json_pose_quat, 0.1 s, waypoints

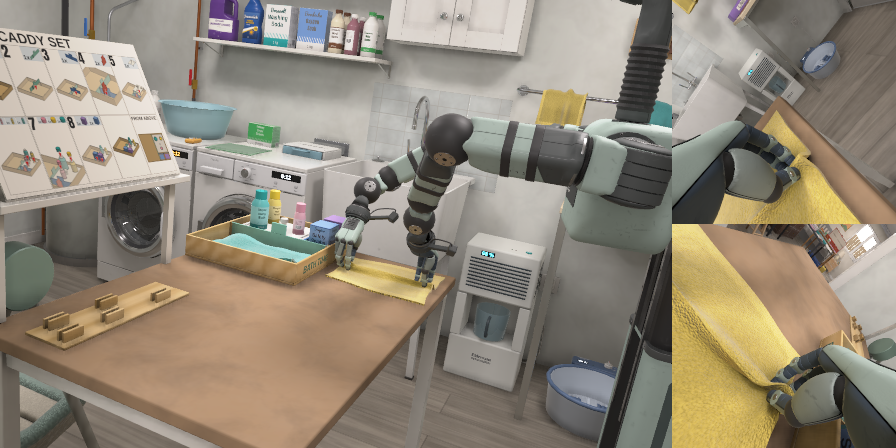R 593 -133 15, 0 0 -100, 16 99 0, 0, tips 15 37 102, 19 50 105, 1 45 103, -8 36 47. L 394 -113 15, 0 0 -100, 16 99 0, 0, tips 13 -37 102, 18 -50 105, 3 -50 105, -10 -44 102. Base. Camera 295 1237 480, 23 -94 -25, -95 -27 12
{"right": {"position": [0.593, -0.133, 0.015], "rotation": [0.002, 0.079, 0.997, 0.000], "gripper": 0.000, "thumb": [0.015, 0.037, 0.102], "index": [0.019, 0.050, 0.105], "middle": [0.001, 0.045, 0.103], "ring": [-0.008, 0.036, 0.047]}, "left": {"position": [0.394, -0.113, 0.015], "rotation": [0.002, -0.083, -0.997, 0.000], "gripper": 0.000, "thumb": [0.013, -0.037, 0.102], "index": [0.018, -0.050, 0.105], "middle": [0.003, -0.050, 0.105], "ring": [-0.010, -0.044, 0.102]}, "base": [0.000, 0.000, 0.000]}

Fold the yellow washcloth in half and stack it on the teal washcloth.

{"right": {"position": [0.593, -0.135, 0.025], "rotation": [0.004, 0.077, 0.997, -0.003], "thumb": [0.018, 0.063, 0.085], "index": [0.017, 0.032, 0.097], "middle": [0.004, 0.034, 0.095]}, "left": {"position": [0.393, -0.113, 0.026], "rotation": [0.005, -0.088, -0.996, -0.003], "thumb": [0.018, -0.065, 0.084], "index": [0.016, -0.028, 0.095], "middle": [0.004, -0.039, 0.100], "ring": [-0.010, -0.043, 0.102]}, "base": [-0.001, 0.000, 0.000]}
